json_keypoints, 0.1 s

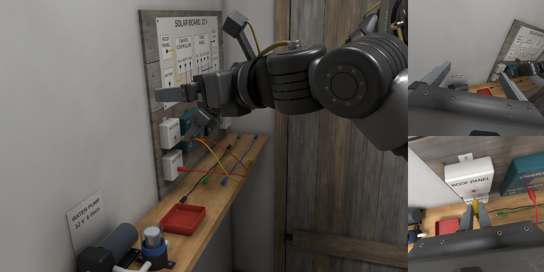R 658 5 210, 66 -1 -75, 3 -100 4, 13. L 449 430 447, 90 -41 -15, -41 -91 -1, 110. Base. Camera 210 959 553, 36 -88 -31, -93 -36 -6
{"right": {"points": [579.1, 5.9, 300.0, 657.5, 21.5, 209.0, 658.7, -11.8, 210.4]}, "left": {"points": [340.4, 479.3, 464.5, 421.7, 371.2, 446.1, 475.4, 489.6, 446.9]}, "base": [0.0, 0.0, 0.000]}

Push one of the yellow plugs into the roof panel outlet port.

{"right": {"points": [581.3, 7.6, 299.9, 660.2, 14.4, 209.2, 660.4, -5.6, 210.0]}, "left": {"points": [340.2, 479.0, 464.7, 421.4, 370.9, 446.3, 475.1, 489.2, 447.1]}, "base": [0.1, 0.0, 0.000]}
